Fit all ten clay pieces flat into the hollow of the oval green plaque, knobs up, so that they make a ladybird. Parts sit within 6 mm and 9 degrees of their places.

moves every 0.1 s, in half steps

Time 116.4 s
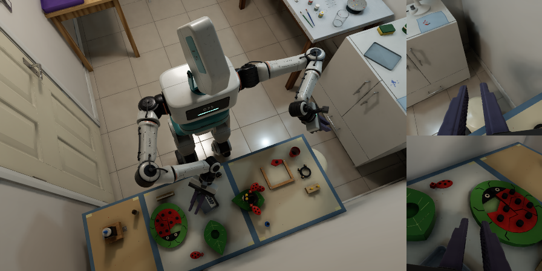C567 R481813284467562429410500543021e441736311 L644776375574567499498500400021e625738445

R558500536500464500500
R558498536500464500500
R558500536500462500500e522486504
R556500535500462500500
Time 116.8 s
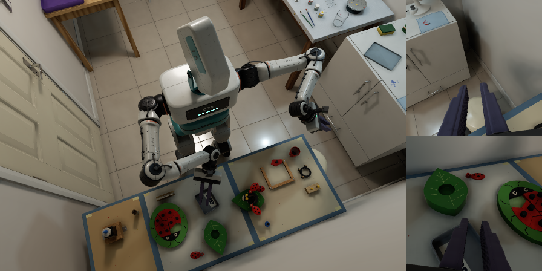C567 R494813292488562423401500515021e446734311 L644776375574567499498500400021e625738445

R556500535500464500500
R558500536502464501500
R558498536501462498500
R557498538501462498500e513486506
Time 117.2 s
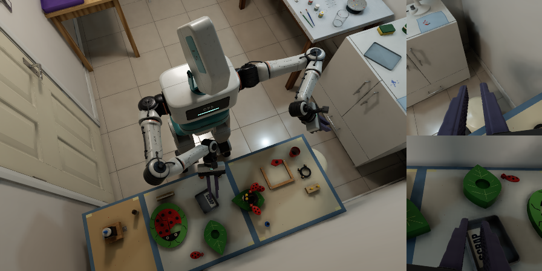C567 R507813300511562422401500486021e450733312 L644776375574567499498500400021e625738445

R557500538500462500500
R558498536500462500500
R557498538500462500500
R557500538500462500500e511488505
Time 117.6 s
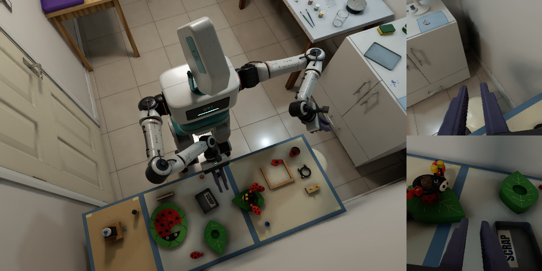C567 R520813309532562429409499458021e452730313 L644776375574567499498500400021e625738445

R557500538500462500500e507486503
R557498538501464498500e506490505
R556500540501464498500e502490501
R556500540500462500500e503492504
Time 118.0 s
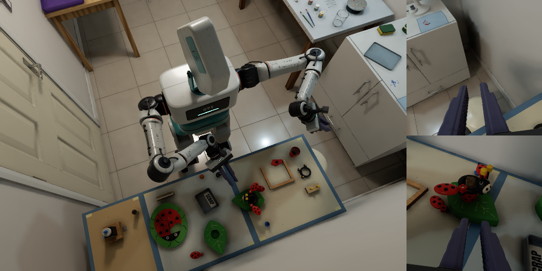C567 R533813318551562441425500434021e454728314 L644776375574567499498500400021e625738445

R557498538500462500500e501490503
R557498538500462500500e501492503
R557498538501462498500e503492504
R556500540503462499500e498498499
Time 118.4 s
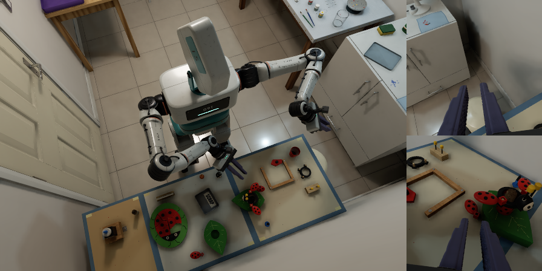C567 R546812326566562458447500415021e455726315 L644776375574567499498500400021e625738445

R556498540500462500500e491516491
R556498540500462500500e489532490
R555500539501462498500e489536490
R555498539501462498500e496530494
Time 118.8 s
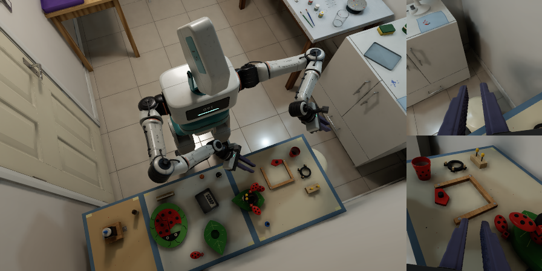C567 R558812335576562479474500404021e454731314 L644776375574567499498500400021e625738445

R556498540500462500500e506526496
R556498540500462500500e517520501
R550498535501466498500e520508505
R537498529501474498500e522506506
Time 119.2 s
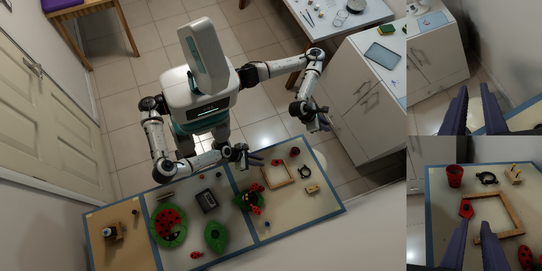C567 R570812344579562501501500400021e458735314 L644776375574567499498500400021e625738445

R525498518500484500500e515498505
hold
R501502503500498500500
hold
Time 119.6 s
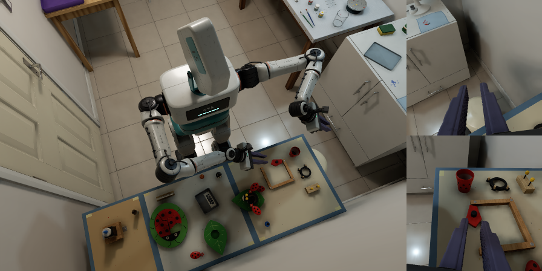C567 R574812346578562507509500400021e460735315 L644776375574567499498500400021e624738445

hold
hold
R530506501500500500535e522518504
R562514505e550526515 Le500498500
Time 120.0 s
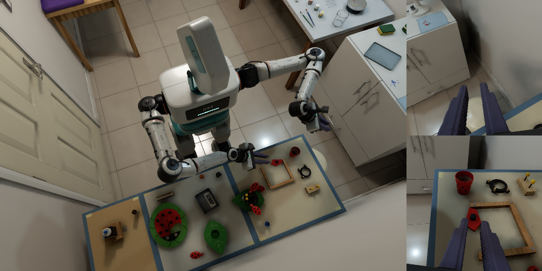C567 R578812346578562507509500400021e462736315 L644776375574567499498500400021e625738445

R580530509e569524528
R582540508e576530536
R559544506e555538528
R531546504e524552516
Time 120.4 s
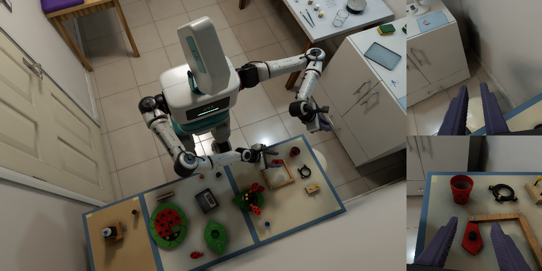C567 R593822348578562507509500400056e477743322 L644776375574567499498500400021e625738445

R512540499
R503528499
R500514500
hold
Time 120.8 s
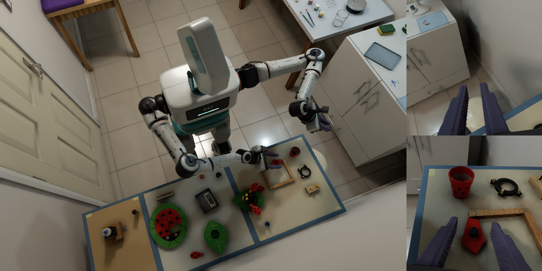C567 R594827348578562507509500400056e478750323 L644776375574567499498500400021e625738445

hold
hold
R500500500500500500460
R500500500500500500460
R500500500500500500460
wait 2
R500500500500500500465
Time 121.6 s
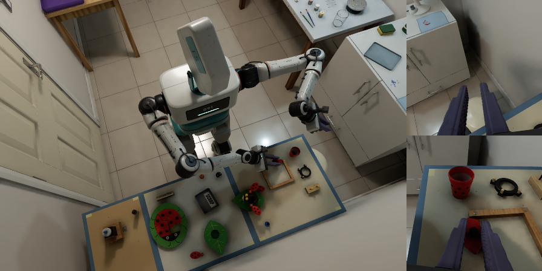C567 R594827348578562507509500400016e478750323 L644776375574567499498500400021e625738445

hold
hold
hold
hold
R500498500
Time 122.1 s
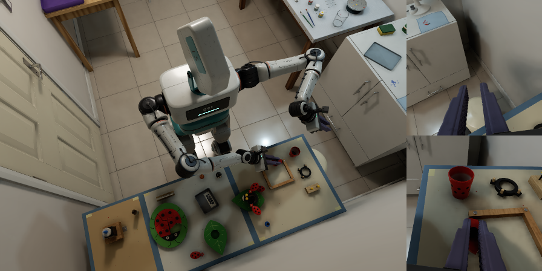C567 R594827348578562507509500400013e478750323 L644776375574567499498500400021e625738445

R500484500500502500500
R496466498500506500500
R484458497500516500500
R470456493500526500500
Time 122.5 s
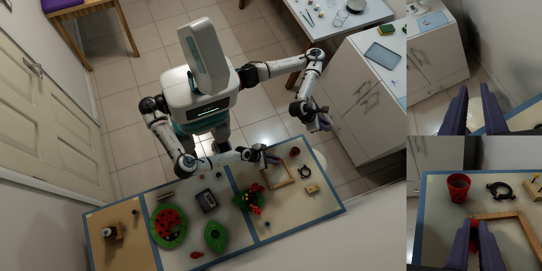C567 R592821348579562502503500400013e475749321 L644776375574567499498500400021e625738445

R453462487500532500500e465512481
R437472484500534500500e464514483
R431480483500536500500e467518486
R426488483500538500500e474516490
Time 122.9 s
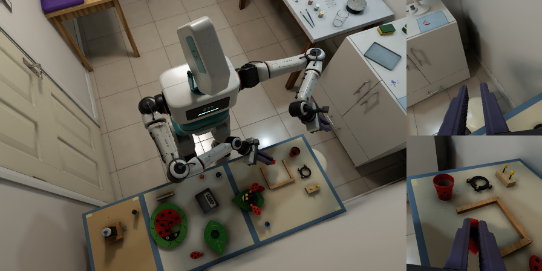C567 R579814345577562482477500403013e467752317 L644776375574567499498500400021e625738445

R424496482500538500500e479516492
R425500480500536500500e483516494
R425502480500536500500e486516496
R426502478500538500500
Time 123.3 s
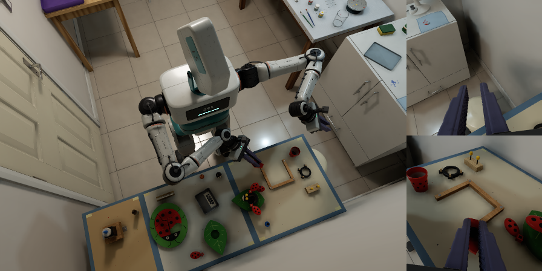C567 R562813340569561462451501413013e463756316 L644776375574567499498500400021e625738445

R425502476499538502500
R425504476499536502500e497510501
R427504472499536502500e504488500
R428504470499538502500e513472500
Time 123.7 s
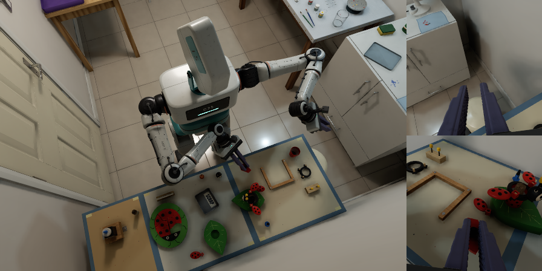C567 R546813335556561444429500430013e461757315 L644776375574567499498500400021e625738445

R429504469499538502500e519462502
R429504467501536503500e514458502
R429502464501538503500e509460500
R429502464501538503500e510460502
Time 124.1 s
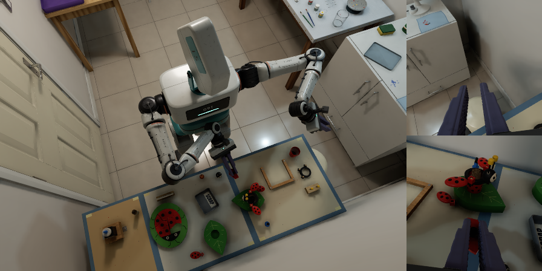C567 R530813327538561431412500453013e464748315 L644776375574567499498500400021e625738445

R432502461500536500500e505456503
R433502459500536500500e501460503
R433500459499538502500e501462503
R433500459501538503500e498458504
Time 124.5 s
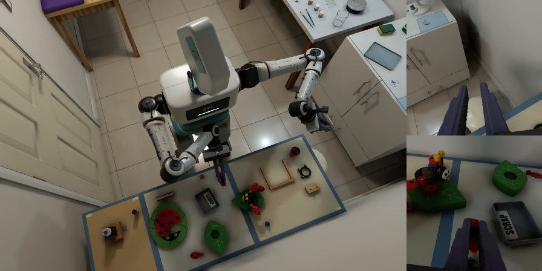C567 R515813318517561423402500479013e464739316 L644776375574567499498500400021e625738445

R436500459502536501500e490462502
R436500459500536500500e477484493
R435500456500536500500e464502487
R437500455500536500500e460502486
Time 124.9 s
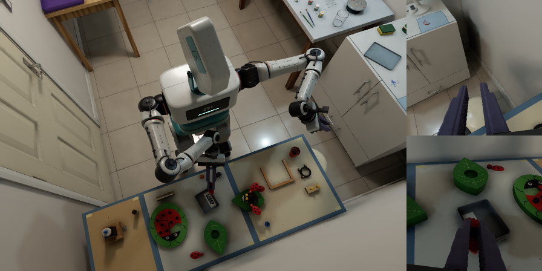C567 R500813309495562421400500507013e459735314 L644776375574567499498500400021e625738445

R438500453500536500500
R439500451499536502500
R442500450499536502500
R444500449500536500500
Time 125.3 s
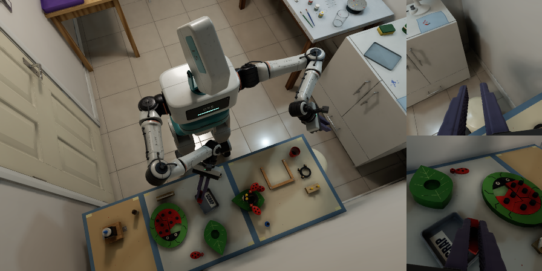C567 R486813298472561426406500535013e450735312 L644776375574567498498500400021e625738445

R445500448500536500500
R446500446500536500500
R449498445498536499500
R451498444498536499500
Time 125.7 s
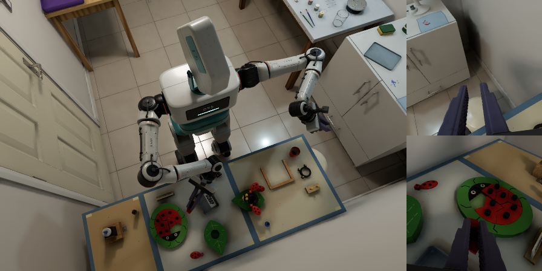C567 R474813286453562437420500560013e442737311 L644776375574567498498500400021e625738445

R452500442500534500500e485500499
R452502442500534500500
R452504442500536500500
R454506443500534500500
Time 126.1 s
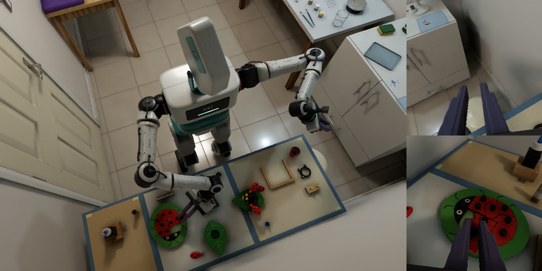C567 R465813274439562451437500578013e439738310 L644776375574567499498500400021e625738445

R460512450498530499500
R467516462498524499500
R482520476499516502500
R493522488499510502500
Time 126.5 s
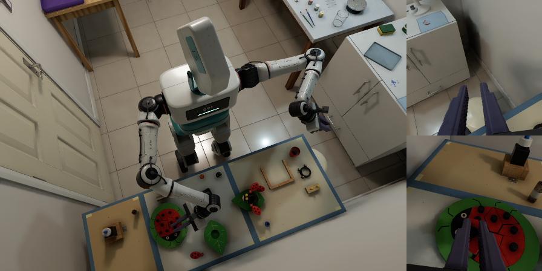C567 R456817264429561466457499590013e441743310 L644776375574567498498500400021e625738445

R497516496
hold
hold
hold
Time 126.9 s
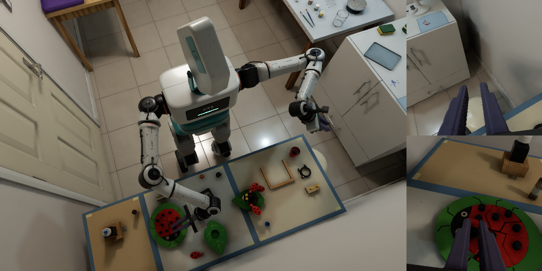C567 R456819263428561467458500591013e442744310 L644776375574567499498500400021e625738445

R502506501492500489500
R500510500484500482500
R497510501481500480500
R496510503483500481500
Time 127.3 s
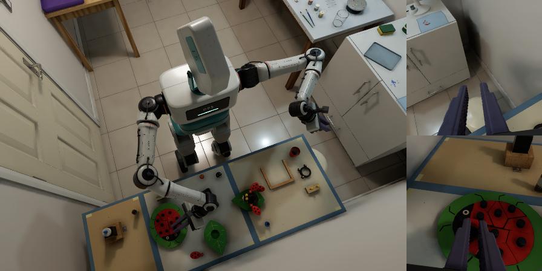C567 R456821263435565461459514590013e435743310 L644776375574567499498500400021e625738445

R498508504490500489500
R499506502
R500506500
R500506500
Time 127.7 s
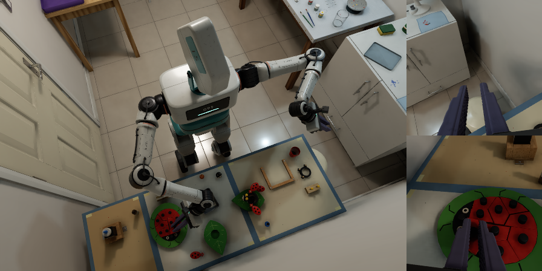C567 R455822264438566458460520589013e432744310 L644776375574567499498500400021e625738445

hold
hold
hold
R499500502
R496502505501500503500
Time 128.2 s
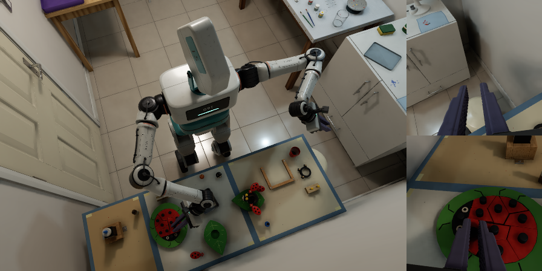C567 R455823264438566458460519589013e432744310 L644776375574567499498500400021e625738445

R496502503506500507500
R502502501511500510500
R503502499514500513500
R504502497513500515500
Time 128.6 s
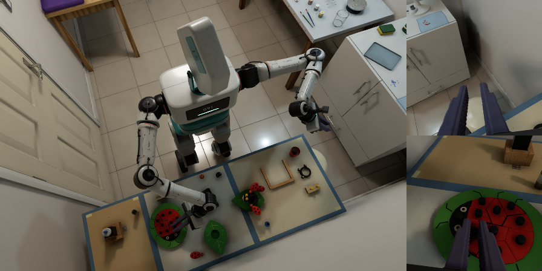C567 R455823264432564463459508591013e436745310 L644776375574567499498500400021e625738445

R504504497512500512500
R501506498510500511500
R501506498506500507500
hold
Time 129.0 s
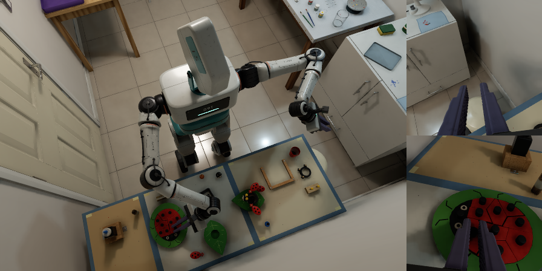C567 R456824264428561467459500591013e442748310 L644776375574567499498500400021e625738445

hold
R500502500
hold
R500500500
R500500500500500500510
R500500500500500500508
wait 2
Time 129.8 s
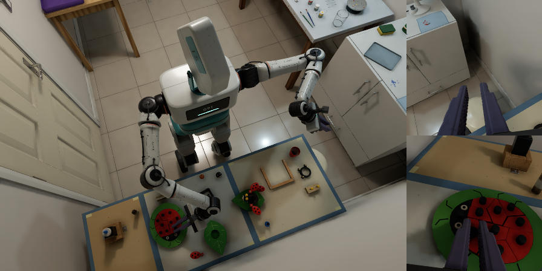C567 R456825264428561467458500591017e442748310 L644776375574567499498500400021e625738445

hold
hold
R500498500
R500484500
R502468501
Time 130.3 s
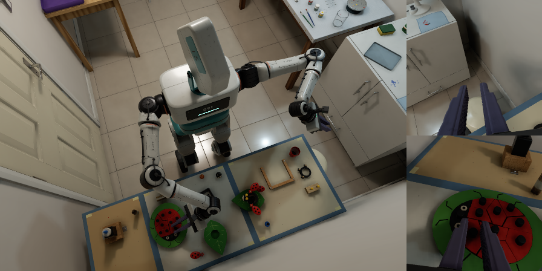C567 R456824264428561467458500591021e442747310 L644776375574567499498500400021e625738445

R511454505
R518450509
R513468506
hold
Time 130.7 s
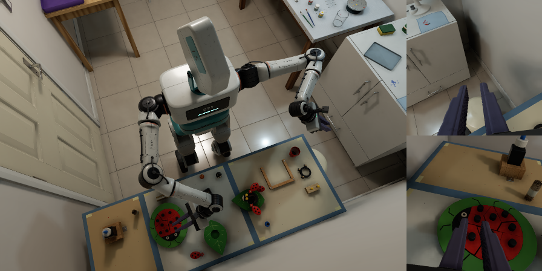C567 R458814265428561467458500591021e442742310 L644776375574567499498500400021e625738445

hold
hold
R498480508500500500540
R496458518500500500540e486462502
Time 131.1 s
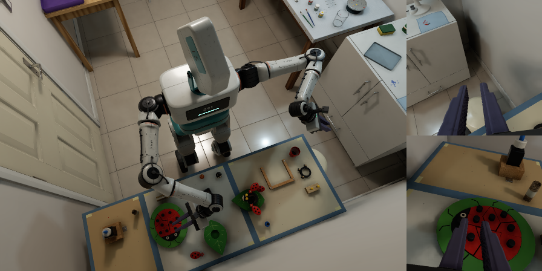C567 R458812266428561467458500591021e441741310 L644776375574567499498500400021e625738445

R495440524500500500540e488440506
R493432528500500500540e489428510
R494438526500500500540e492436512
R495454520500502500540e493458510
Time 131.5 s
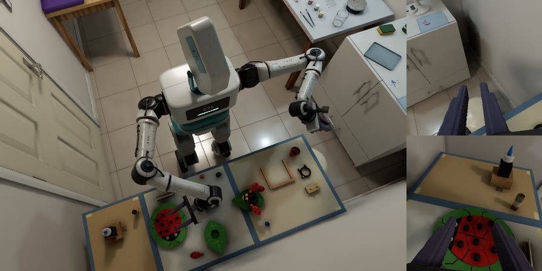C567 R457799271429562466458501591061e439727312 L644776375574567499498500400021e625738445

R498476510502502501540e496482505
R499494502502500501540
R498500499500500500540
R498502499500500500535
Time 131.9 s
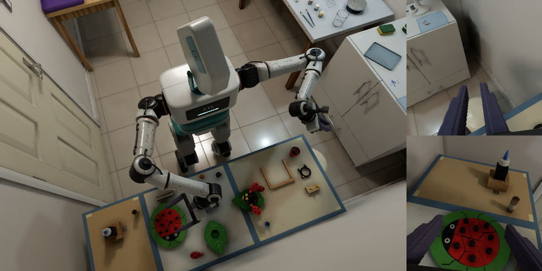C567 R457796273429562467458500591112e438724313 L644776375574567499498500400021e625738445

R500500500
hold
hold
hold
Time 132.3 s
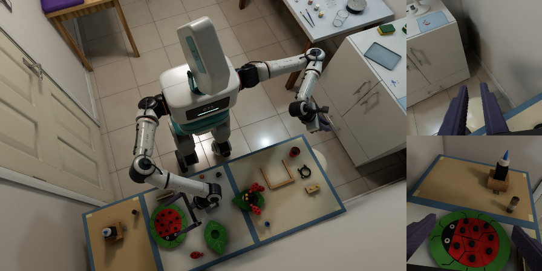C567 R457796273429562467458500591128e438724313 L644776375574567499498500400021e625738445

hold
hold
hold
hold
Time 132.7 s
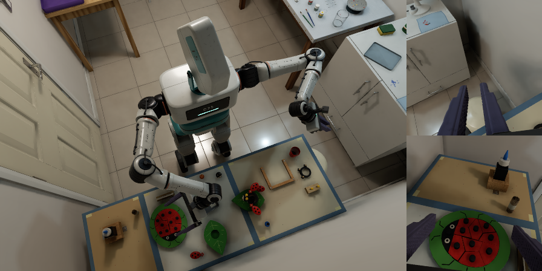C567 R457796273429562467458500591128e438724313 L644776375574567499498500400021e625738445

done
